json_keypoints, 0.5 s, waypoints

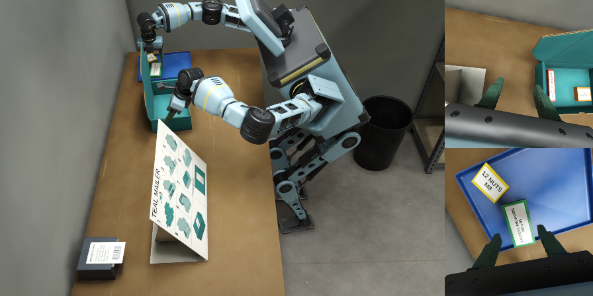R 673 -321 80, -1 -3 -100, -99 14 0, 67. L 612 186 184, 48 -12 -87, -21 -98 1, 56. Base. Camera 524 1439 1323, -6 -68 -74, -99 13 -4
{"right": {"points": [674.1, -317.1, 199.6, 716.2, -327.2, 79.4, 629.7, -315.1, 79.9]}, "left": {"points": [554.0, 200.0, 287.9, 604.4, 149.1, 184.4, 620.0, 223.2, 183.3]}, "base": [0.0, 0.0, 0.000]}

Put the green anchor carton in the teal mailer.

{"right": {"points": [671.5, -316.9, 166.1, 713.8, -326.3, 46.0, 627.2, -315.9, 46.3]}, "left": {"points": [554.2, 200.2, 287.7, 604.5, 149.3, 184.2, 620.1, 223.4, 183.0]}}
